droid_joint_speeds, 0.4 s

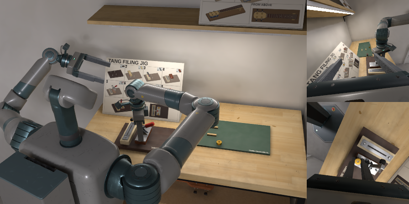R joints 90 5 -91 95 -91 89 -37, 533 96 56, 0 0 -100, 79 61 0, 22. L joints 43 63 -12 105 117 -68 141, 609 326 304, 42 -84 -34, -90 -42 -8, 128. Torso joints 689. Base. Camera -518 -696 1114, 69 47 -55, 53 -85 -6

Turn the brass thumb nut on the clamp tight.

[-0.01, 0.00, 0.02, -0.01, 0.00, 0.01, 1.95, 0.87, 0.00, 0.00, 0.00, 0.00, 0.00, 0.00, 0.00, 0.00, 0.000, 0.000, 0.000, 0.000]
